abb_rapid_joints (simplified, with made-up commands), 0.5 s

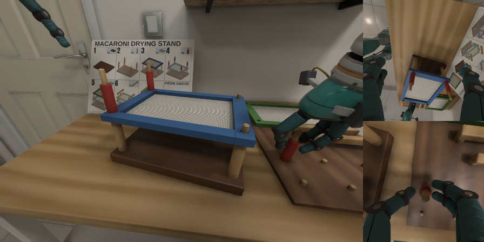R joints 66 64 -64 118 -116 77 -29, 454 -200 58, 27 4 -96, 15 -99 0, 28, tips 0 -23 145, 12 22 147, -12 22 146. L joints 70 79 -37 96 -75 100 43, 455 323 254, 2 -24 -97, 100 10 0, 126, tips 0 75 145, 12 -74 147, -12 -74 147. Torso joints 480. Base. Head 7 29. Camera 198 11 241, 87 10 -48, 12 -99 0
T_ROB_R: MoveAbsJ [66.2,64.0,-63.7,117.9,-115.9,77.3,-29.2], v10, fine, tool0;
T_ROB_R: g_MoveTo 28.2;
T_ROB_R: Set_thumb [0.0,-23.0,145.2];
T_ROB_R: Set_index [11.5,22.2,147.1];
T_ROB_R: Set_middle [-11.5,22.3,146.2];
T_ROB_L: MoveAbsJ [69.7,78.7,-37.4,96.0,-75.3,99.7,42.6], v10, fine, tool0;
T_ROB_L: g_MoveTo 126.1;
T_ROB_L: Set_thumb [0.0,75.1,145.4];
T_ROB_L: Set_index [11.5,-74.0,146.6];
T_ROB_L: Set_middle [-11.5,-74.0,146.6];
Set_torso [480.0];
Set_base [0.0,0.0,0.0];
Set_head [6.7,29.0];

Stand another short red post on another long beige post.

T_ROB_R: MoveAbsJ [66.3,64.0,-63.7,117.9,-115.9,77.3,-29.2], v10, fine, tool0;
T_ROB_R: g_MoveTo 15.9;
T_ROB_R: Set_thumb [0.0,-16.5,145.2];
T_ROB_R: Set_index [11.5,13.7,146.6];
T_ROB_R: Set_middle [-11.5,16.0,146.2];
Set_base [0.1,0.0,0.0];
Set_head [6.6,28.9];
